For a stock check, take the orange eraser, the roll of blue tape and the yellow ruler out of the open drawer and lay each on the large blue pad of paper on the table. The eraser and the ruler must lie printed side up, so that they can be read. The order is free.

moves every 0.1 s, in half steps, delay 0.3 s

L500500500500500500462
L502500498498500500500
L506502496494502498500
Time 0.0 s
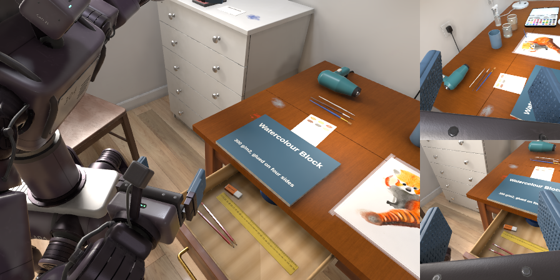C543 R486586329532507594595493468094e412647279 L515551473595506468469539414094e428577557

R500500500 L515506489486504497500
L523512481478506497500
L530518470472510496500
L534528458470514496500
L533536448472516498500
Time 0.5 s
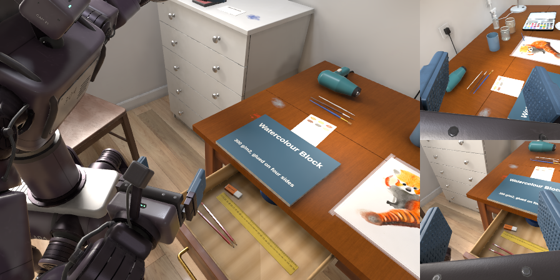C543 R486586329532507594595493468094e413647279 L518552471594503466467533412067e431578556

L529540444478518503500
L523540441484520505500e545482486
L519540443490520505500
L517538445494518508500
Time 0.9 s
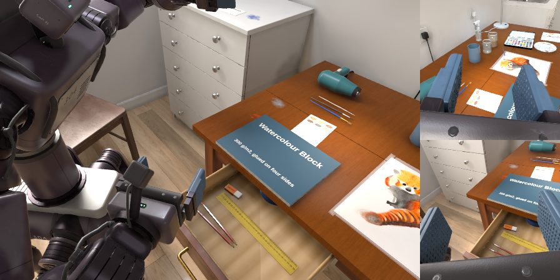C543 R486586329532507594595493468094e413647279 L524558462590494457459516410056e439577554

L515536449494516508500
L515538443495518510500e555550479
L514544429497520512500e570576468
L515550415499524514500e576566458
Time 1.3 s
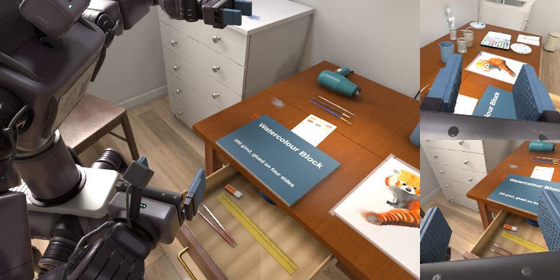C543 R486586329532507594595493468094e413647279 L529567450584495446447507416056e449575550

L511554404501526516500e577546452
L507554400503526518500e577532446
L504556398507524520500e577522440
L504558398509522523500e575516438
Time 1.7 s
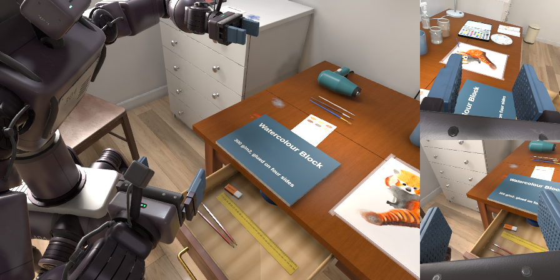C543 R487586329532507594595493468094e413647279 L532576435575500434434500425056e464589542

L499556400511522523500e574508434
L497558400513522523500
L495558400515520521500
L491556401517518521500
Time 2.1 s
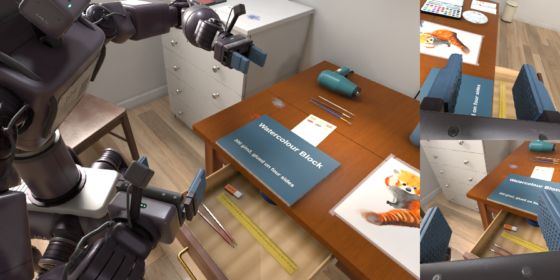C543 R486586329532507594595493468094e412647279 L533588414563513423423493436056e480593529

L487558403521516521500
L487560403523514521500
L485560403523512521500
L483560407525510519500
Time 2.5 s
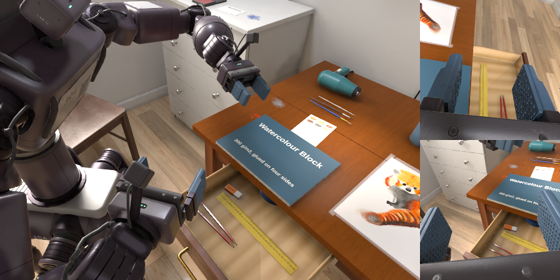C543 R486586329532507594595493468094e413647279 L532600393548530418417486446056e494592513

L483562409527508518500
L485564411529504516500
L485564411531500514500
L487562413534498510500
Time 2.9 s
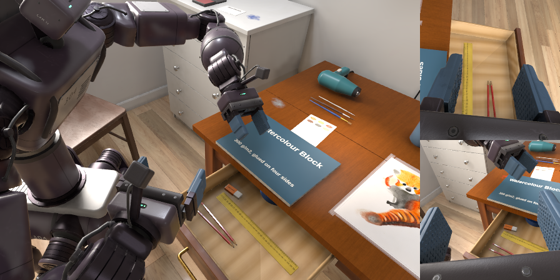C543 R486586329532507594595493468094e413647279 L529613372536550421415483451056e505591492

L491562415534494506500
L496560420532490502500
L502556432528488498500
L505552448522488495500
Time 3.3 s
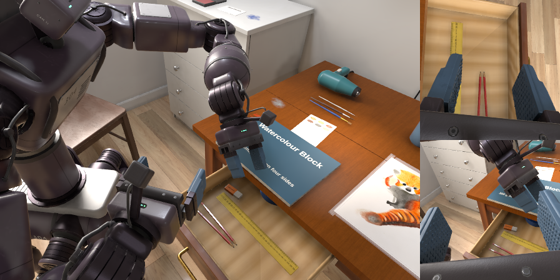C543 R486586329532507594595493468094e413647279 L526626353530569434416486447056e510591467

L510552470514490497500
L513552489508494496500
L516552503504498498500
L516550509
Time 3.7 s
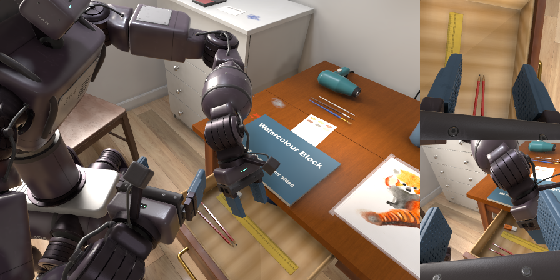C543 R486586329532507594595493468094e413647279 L526638340535580451420498439056e509592448

L513546511
L512538509
L508526506
L506518502
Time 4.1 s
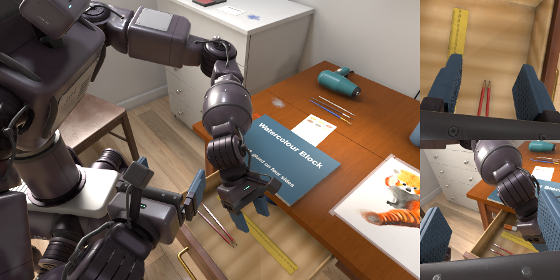C543 R486586329532507594595493468094e413647279 L529649341537581454421500438056e507598447

L502510502
hold
hold
L500500500
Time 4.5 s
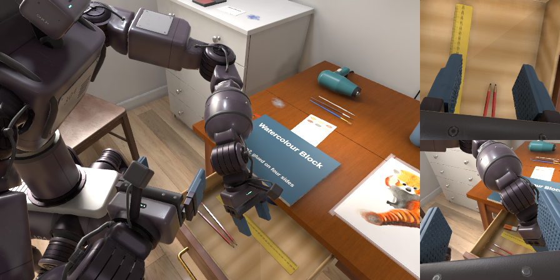C543 R486586329532507594595493468094e413647279 L531654342537581454421500438056e507600448

L504510502
L510522505
L517540511500498502500
L523556513
L529574518
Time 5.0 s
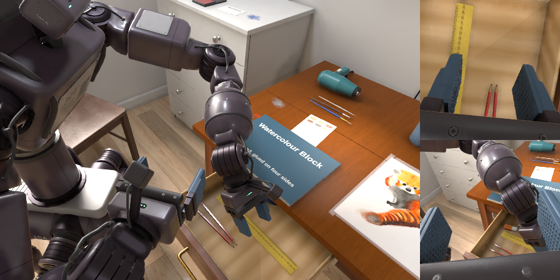C543 R486586329532507594595493468094e413647279 L531656342537581454421500438056e507601448

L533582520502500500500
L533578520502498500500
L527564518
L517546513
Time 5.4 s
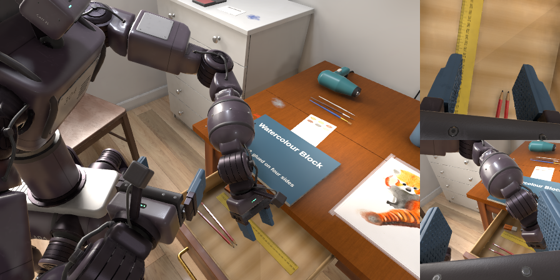C543 R486586329532507594595493468094e413647279 L536669345536581454422500438056e504608448

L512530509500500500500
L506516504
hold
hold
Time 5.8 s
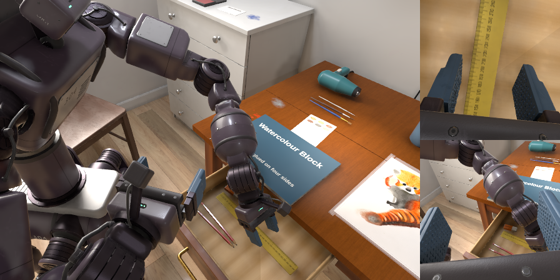C543 R486586329532507594595493468094e413647279 L541681349536582455422500437056e502613447

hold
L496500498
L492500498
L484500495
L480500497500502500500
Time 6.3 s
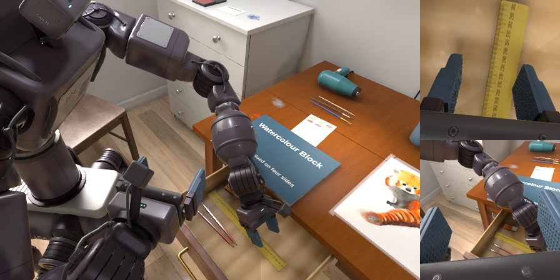C543 R486586329532507594595493468094e413647279 L542682349536582455422500437056e502613447

L480500495
L488500497
L494502498
hold
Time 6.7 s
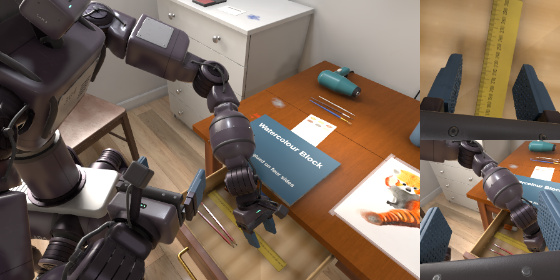C543 R486586329532507594595493468094e413647279 L538682348536582455422500438056e502614448

hold
hold
hold
L500504500
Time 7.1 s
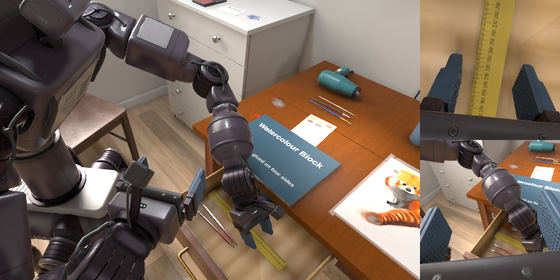C543 R486586329532507594595493468094e413647279 L537683348536582455422500438056e502614448

L500508500500502502500
L498512500
L500510500
L500512500
L500512500
L498512500
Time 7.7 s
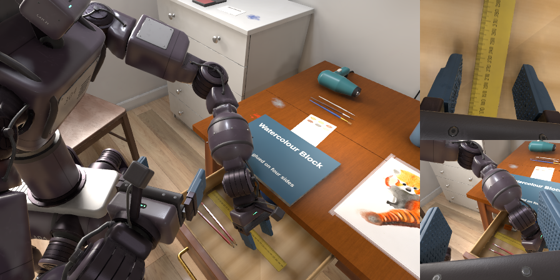C543 R486586329532507594595493468094e413647279 L537685348535582455421499438056e501615447

L500500500
hold
L500500500
hold
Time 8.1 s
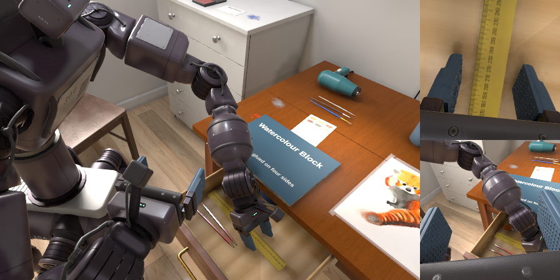C543 R486586329532507594595493468094e412647279 L537685348535582455421500438056e501615447

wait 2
L500500500500500500460
L500500500500500500460
L500500500500500500460
hold
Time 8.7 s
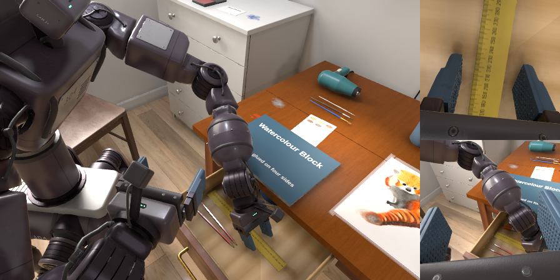C543 R486586329532507594595493468094e413647279 L537685348535582455421499438056e501615447

L500500500500500500460
L500500500500500500490
L500500500500500500490
L500500500500500500490
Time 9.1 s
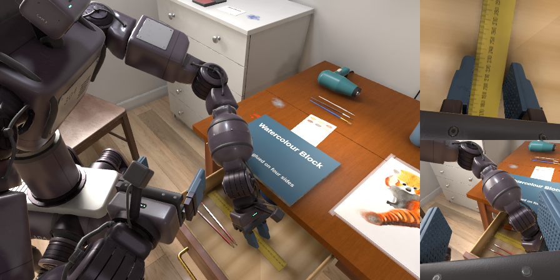C543 R486586329532507594595493468094e413647279 L537685348535582455421499438033e501615447

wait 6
L498492500
L498480500
L502460504500498500500
L504442508500496500500
L509424519500494500500
L513412527500490500500
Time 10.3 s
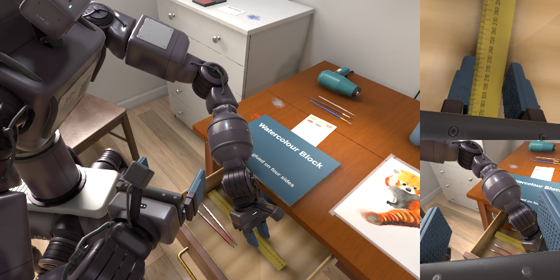C543 R486586329532507594595493468094e413647279 L537683348535582455421499438033e502613448

L518406537502486500500
L519408547502484500500
L525420561500482500500
L528438576500482500500
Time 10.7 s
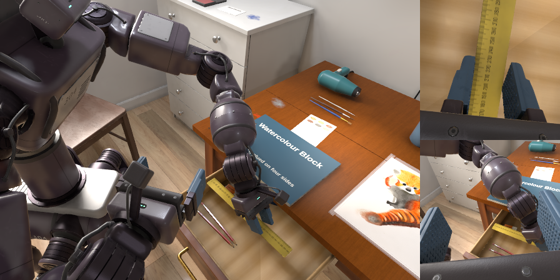C543 R486586329532507594595493468094e413647279 L539666352538582457425500434033e507604455

L531458590500482500500
L533474600500482500500
L532486606500482502500
L534490604500482500500
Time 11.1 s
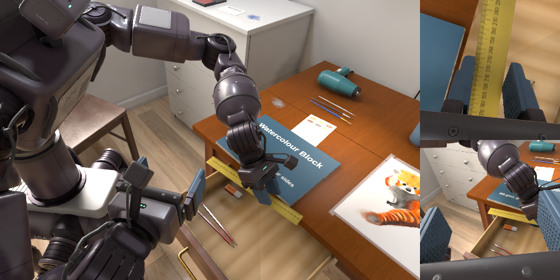C543 R486586329532507594595493468094e413647279 L544650366543582462434500425033e509595469

L535498592500482500500
L536508576500482500500
L539516556500482500500
L540520544502482500500
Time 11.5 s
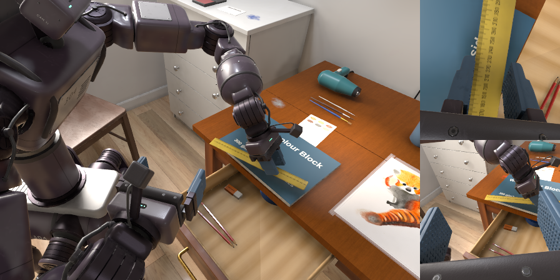C543 R486586329532507594595493468094e413647279 L551647387548582468444500417033e506593486

L536522534502484500500
L533520526500486500500
L523516517500490500500
L515510511500492500500
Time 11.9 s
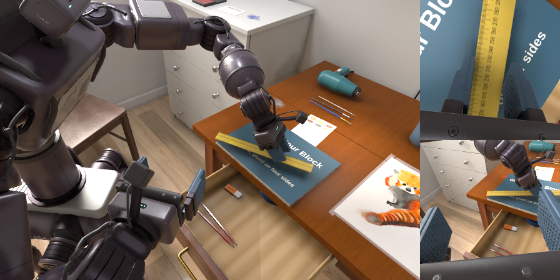C543 R486586329532507594595493468094e413647279 L559651399551582475455500410033e505594490

hold
L502502502
hold
hold
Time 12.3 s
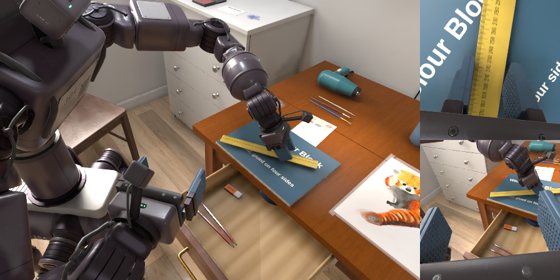C543 R486586329532507594595493468094e413647279 L563654403553582478462500408033e505595490

hold
L500504500
L500508498
L500512498498502500500
L502510500
L502510502500500500500
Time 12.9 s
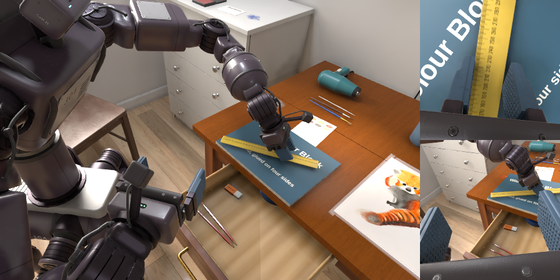C543 R486586329532507594595493468094e413647279 L563655403553582478462500407033e504596489

L500500500500500500500
hold
hold
hold
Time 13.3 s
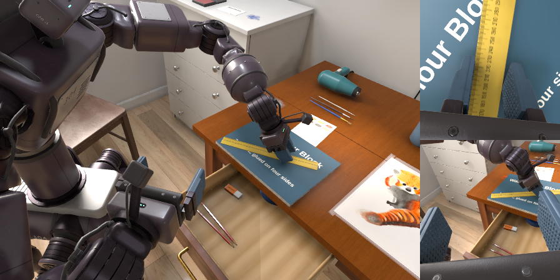C543 R486586329532507594595493468094e412647279 L563656403553582477461499408033e504597489

hold
hold
L500500500500500500523
hold
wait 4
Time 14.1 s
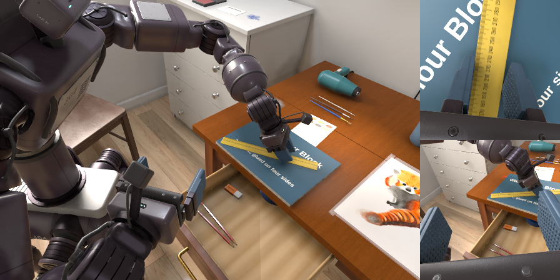C543 R486586329532507594595493468094e413647279 L563656403553582477461499408033e504597490

hold
hold
R504510506498498500480 L498492504500498500500
R509522515496496500500 L493484510500496498500
R517538527494492502500 L487474523500494496500
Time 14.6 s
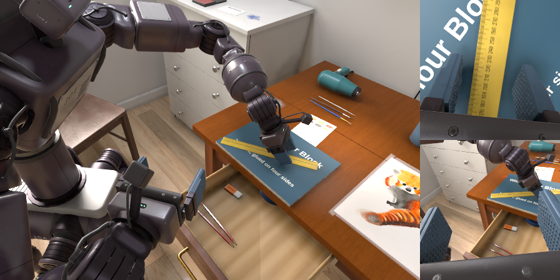C543 R486586329532507594595493468094e413647279 L563656403553582477461499408056e504597490

R524552537494490502500 L478468541500492494500
R529566548490488503500 L472462565498488492500
R533576556488486503500 L465462582498488492500
R535580558488484503500 L463462594498488492500
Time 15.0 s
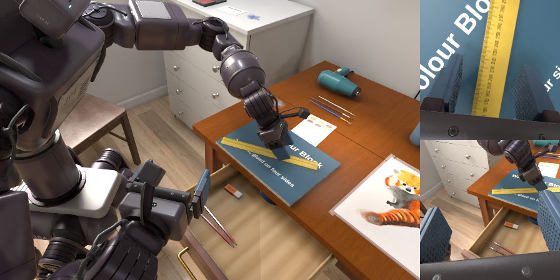C543 R490593335527510596596492473084e414648281 L561651407556580480465500406056e503594495

R535582558488484503500 L462464600498486492500
R535582556486484503500 L462466602498486492500
R535582556486484503500e536512530 L460466602498486492500
R535582556488484503500 L460464604498486492500
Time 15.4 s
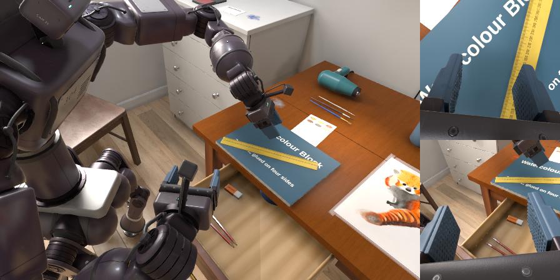C543 R497610346516519597599493485074e420651286 L553642426562576484474501403056e495588513

R535582556488484501500 L460466604500488492500
R535580556488484501500 L462464602500488492500
R535580556486484503500 L462464602498486492500
R535580556486484503500 L460464602498486492500
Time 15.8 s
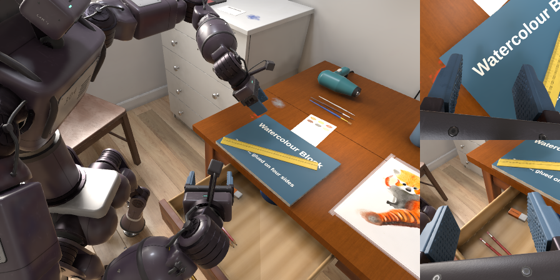C543 R504627358504528596600494498074e427653292 L545635447568572490483502401056e482580530

R535580554486484503500 L460464604498486492500
R529580548488484503500 L460464602498486492500
R524576539488486501500e536502538 L462466602498486492500
R517566527488488501500 L460466602498486492500
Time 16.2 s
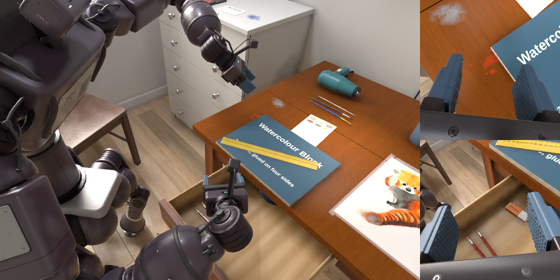C543 R512644370492537593599497510074e437653299 L537627469573568496493501400056e463567543

R509554517490488501500 L462464600498488492500
R504538506492492502500 L465468590500488494500
R500526502496494502500 L470474576500490494500
L479480557498492496500e444464497
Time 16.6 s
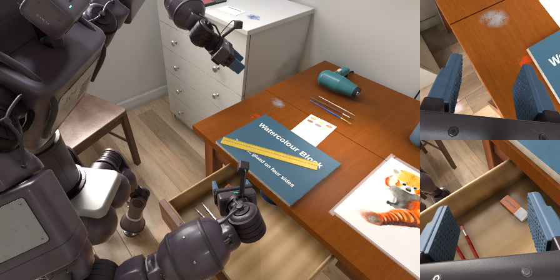C543 R516658376482543588598499520074e444653305 L528619490578563502502500400056e443551549

R500504500 L486486537498494496500
L495494518
L498500506
hold
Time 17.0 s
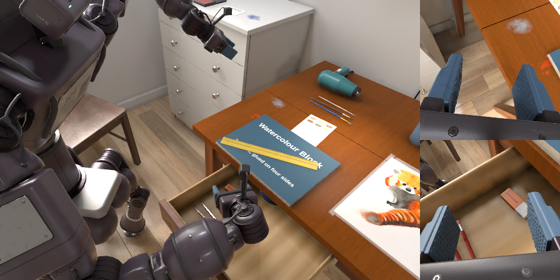C543 R516661377479545587597500523074e444653306 L523614503579560506508500400056e430542548

hold
hold
Re507482476
Re517462453
Re523450441
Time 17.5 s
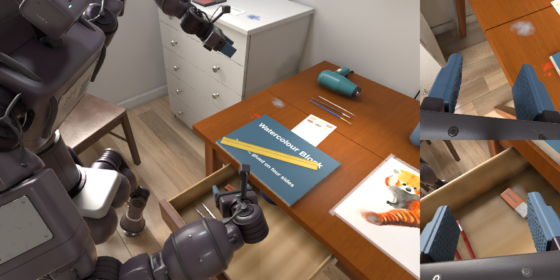C543 R516661377479545587597500523074e444653306 L523614503580560507509500400056e429542548

Re523448445
Re525448451
Re524444457
Re526444461
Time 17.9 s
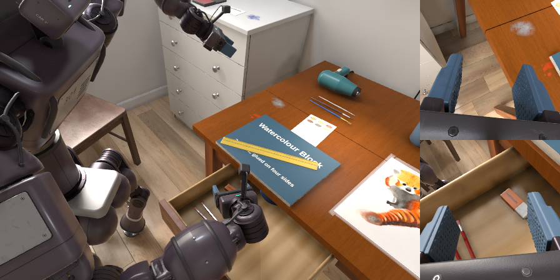C543 R516661377479545587597500523074e448644296 L523615503580560507509500400056e430542548

Re528442465
Re528444471
Re527442475
Re527442479
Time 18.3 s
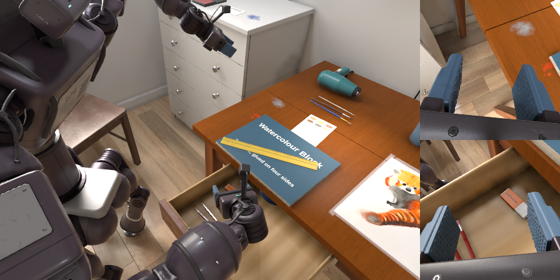C543 R516661377479545587597500523074e454632287 L523615503580560507509500400056e430542548

Re527444483
R502500500498500500500e527446487
Re527446491
R500498500e526446495
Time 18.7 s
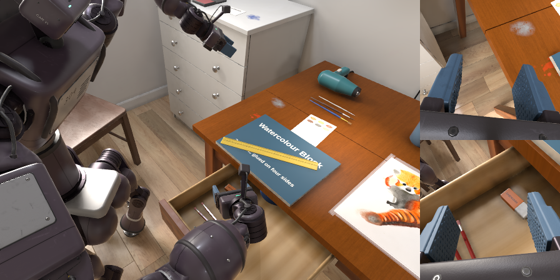C543 R516661377479545587597500523074e460620283 L523614503580560507509500400056e430542548

Re526446497
Re526448499
Re526452501
R500500498
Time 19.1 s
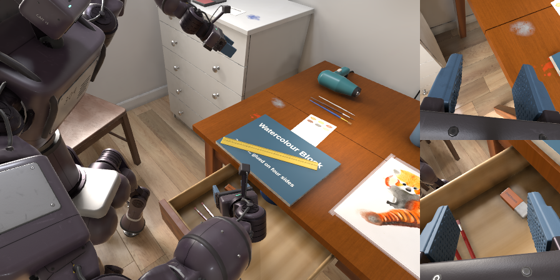C543 R516661377480546587597500523074e465609282 L523614503580560507509500400056e430542548

hold
Re502494502
hold
hold
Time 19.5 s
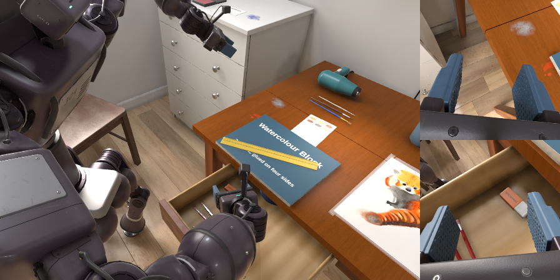C543 R516661376480546587597500523074e468603282 L523614503580560507509500400056e429542548

R500514508500498500510
R501528514
R503544524500494500500
R506552528498492498500
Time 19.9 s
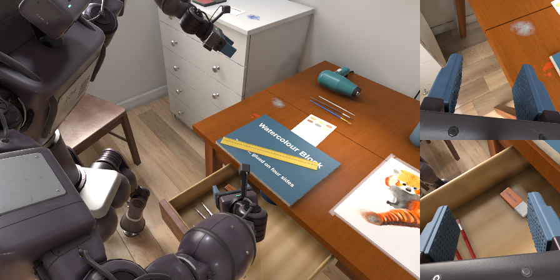C543 R516662377479546587597500523074e469603283 L523614503580560507509500400056e430542548

R511556527498492498500
R513550521498492500500
R511536515498494500500
R509522511
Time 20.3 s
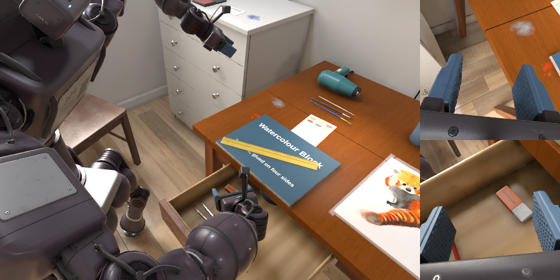C543 R517672382475546585596500528084e472610291 L523615503580560507509500400056e430542548

hold
R502504500500500500500
hold
hold
